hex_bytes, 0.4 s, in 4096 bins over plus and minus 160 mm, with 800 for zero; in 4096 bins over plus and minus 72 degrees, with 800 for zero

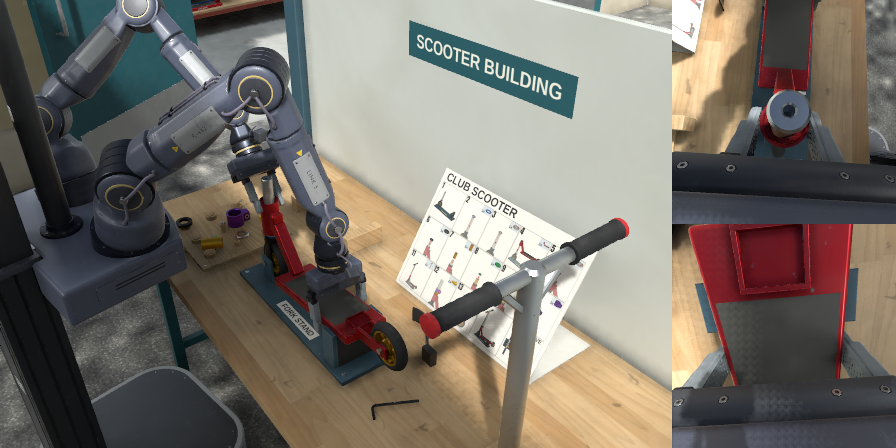R -37 922 1076, 7 99 -11, -84 0 -55, 100. L -193 784 1315, 32 80 -50, -84 0 -55, 45. Base. Camera 1723, -3 54 84, 100 5 0

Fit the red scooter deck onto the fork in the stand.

7F67FD8427FF7FB7FF2EF7E38058307FE7FC7FFAD7800800800
